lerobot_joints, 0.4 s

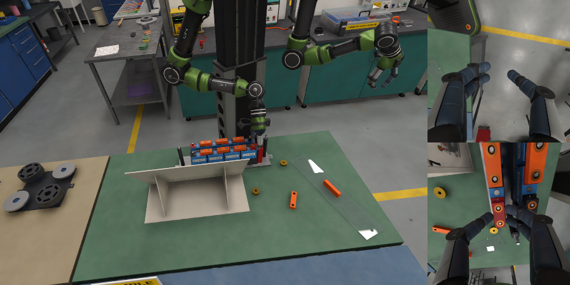R joints -44 -35 123 -37 -73 -107, 253 -140 127, -2 1 -100, -92 38 2, 20, tips 0 -18 145, 12 19 146, -12 19 146. L joints 33 -12 130 -24 -86 -146, 338 441 266, 0 0 -100, 31 95 0, 29, tips 0 24 145, 12 -22 146, -12 -22 146. Torso joints 813. Base. Camera 862 -603 859, -67 28 -69, 45 89 -7
{"right_j1.pos": -43.7, "right_j2.pos": -35.3, "right_j3.pos": 122.5, "right_j4.pos": -36.9, "right_j5.pos": -73.2, "right_j6.pos": -107.2, "right_grip.pos": 16, "right_thumb_x.pos": 0.0, "right_thumb_y.pos": -18.0, "right_thumb_z.pos": 144.8, "right_index_x.pos": 11.5, "right_index_y.pos": 18.6, "right_index_z.pos": 146.4, "right_middle_x.pos": -11.5, "right_middle_y.pos": 19.1, "right_middle_z.pos": 145.9, "left_j1.pos": 33.1, "left_j2.pos": -11.6, "left_j3.pos": 130.1, "left_j4.pos": -23.7, "left_j5.pos": -85.9, "left_j6.pos": -146.4, "left_grip.pos": 23, "left_thumb_x.pos": 0.0, "left_thumb_y.pos": 23.8, "left_thumb_z.pos": 145.4, "left_index_x.pos": 11.5, "left_index_y.pos": -22.1, "left_index_z.pos": 146.2, "left_middle_x.pos": -11.5, "left_middle_y.pos": -22.5, "left_middle_z.pos": 146.3, "t1.pos": 812.6, "forward.pos": 0.0, "left.pos": 0.0, "turn_left.pos": 0.0}

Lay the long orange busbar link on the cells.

{"right_j1.pos": -39.5, "right_j2.pos": -29.4, "right_j3.pos": 123.9, "right_j4.pos": -38.0, "right_j5.pos": -84.8, "right_j6.pos": -104.1, "right_grip.pos": 26, "right_thumb_x.pos": 0.0, "right_thumb_y.pos": -25.4, "right_thumb_z.pos": 145.4, "right_index_x.pos": 11.5, "right_index_y.pos": 24.9, "right_index_z.pos": 146.3, "right_middle_x.pos": -11.5, "right_middle_y.pos": 24.8, "right_middle_z.pos": 146.1, "left_j1.pos": 33.1, "left_j2.pos": -11.6, "left_j3.pos": 130.1, "left_j4.pos": -23.8, "left_j5.pos": -85.9, "left_j6.pos": -146.4, "left_grip.pos": 23, "left_thumb_x.pos": 0.0, "left_thumb_y.pos": 23.8, "left_thumb_z.pos": 145.4, "left_index_x.pos": 11.5, "left_index_y.pos": -22.0, "left_index_z.pos": 146.2, "left_middle_x.pos": -11.5, "left_middle_y.pos": -22.6, "left_middle_z.pos": 146.2, "t1.pos": 812.6, "forward.pos": 0.0, "left.pos": 0.1, "turn_left.pos": 0.0}
